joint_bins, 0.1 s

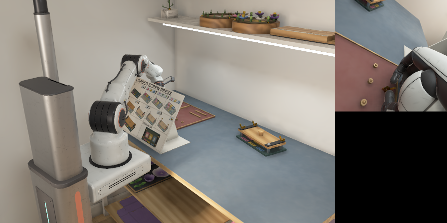R joints -30 65 50 -64 120 105, 657 222 20, -1 -4 -100, -36 -93 5, 9, tips 24 45 155, 25 88 157, 9 62 105, -14 57 93, -30 56 85. Torso joints 533. Base. Camera -638 -951 799, 68 62 -38, 67 -74 -1

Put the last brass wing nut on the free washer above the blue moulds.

128 128 129 129 127 129 16 128 128 128 128 128 128 128 128 128 128 128 128 128 128 128 128 128 128 128
